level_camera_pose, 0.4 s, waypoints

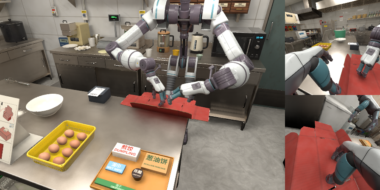R 92 637 1070, -4 100 8, 51 9 -85, 65, tips 21 15 153, 30 100 155, 6 102 155. L 192 506 843, -30 86 42, 94 19 28, 99, tips 21 1 153, 30 -118 154, 5 -117 154. Base. Camera 1464, -1 49 87, 100 2 0
R523659517496600508551509415065t500500500i500500500m500500500 L548626461470586542594519528099t500500500i500500500m500500500 B500500500

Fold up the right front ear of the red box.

R522662518494599511551512415068i500504500m499502501 L548635457460574554591541511099
